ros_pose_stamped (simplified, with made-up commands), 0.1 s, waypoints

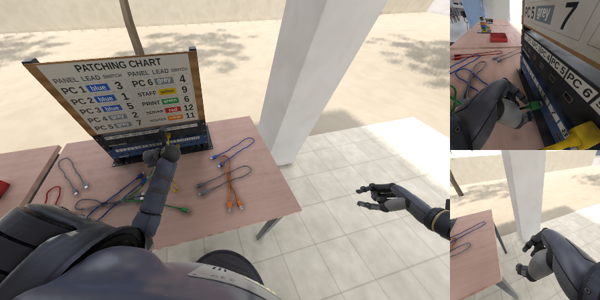R 449 -336 992, 9 64 -77, 99 -14 0, 17, tips 15 25 124, 15 69 126, 6 43 74, -10 40 66, -22 39 60. L 460 493 878, 56 34 -76, 53 -85 0, 8, tips 15 -30 124, 15 -63 125, 6 -43 73, -10 -41 66, -22 -40 59. Base. Head 18 50. Camera 123 24 1461, 61 20 -76, 31 -95 0
right_pose: {position: {x: 0.4485, y: -0.3356, z: 0.9920}, orientation: {x: -0.711, y: -0.615, z: -0.258, w: 0.225}}
right_gripper: {position: 0.0166}
right_thumb: {thumb_x: 0.0149, thumb_y: 0.0246, thumb_z: 0.1243}
right_index: {index_x: 0.0154, index_y: 0.0688, index_z: 0.1257}
right_middle: {middle_x: 0.0063, middle_y: 0.0435, middle_z: 0.0743}
right_ring: {ring_x: -0.0099, ring_y: 0.0404, ring_z: 0.0661}
right_little: {little_x: -0.0216, little_y: 0.0393, little_z: 0.0598}
left_pose: {position: {x: 0.4602, y: 0.4926, z: 0.8779}, orientation: {x: -0.901, y: -0.257, z: -0.335, w: 0.095}}
left_gripper: {position: 0.0077}
left_thumb: {thumb_x: 0.0149, thumb_y: -0.0305, thumb_z: 0.1243}
left_index: {index_x: 0.0152, index_y: -0.0631, index_z: 0.1253}
left_middle: {middle_x: 0.0064, middle_y: -0.0432, middle_z: 0.0735}
left_ring: {ring_x: -0.0099, ring_y: -0.0406, ring_z: 0.0658}
left_little: {little_x: -0.0219, little_y: -0.0397, little_z: 0.0589}
base: {forward: 0.0000, left: 0.0000, turn_left: 0.000}
head: {pan: 0.318, tilt: 0.869}

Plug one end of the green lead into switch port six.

right_pose: {position: {x: 0.4485, y: -0.3356, z: 0.9918}, orientation: {x: -0.710, y: -0.615, z: -0.260, w: 0.225}}
right_thumb: {thumb_x: 0.0147, thumb_y: 0.0245, thumb_z: 0.1243}
right_index: {index_x: 0.0153, index_y: 0.0692, index_z: 0.1257}
right_middle: {middle_x: 0.0062, middle_y: 0.0435, middle_z: 0.0743}
right_little: {little_x: -0.0214, little_y: 0.0393, little_z: 0.0599}
left_pose: {position: {x: 0.4599, y: 0.4935, z: 0.8779}, orientation: {x: -0.903, y: -0.258, z: -0.331, w: 0.093}}
left_gripper: {position: 0.0000}
left_thumb: {thumb_x: 0.0149, thumb_y: -0.0365, thumb_z: 0.1240}
left_index: {index_x: 0.0165, index_y: -0.0549, index_z: 0.1254}
left_middle: {middle_x: 0.0063, middle_y: -0.0434, middle_z: 0.0728}
left_ring: {ring_x: -0.0099, ring_y: -0.0403, ring_z: 0.0655}
left_little: {little_x: -0.0210, little_y: -0.0388, little_z: 0.0593}
base: {forward: 0.0004, left: 0.0000, turn_left: -0.001}
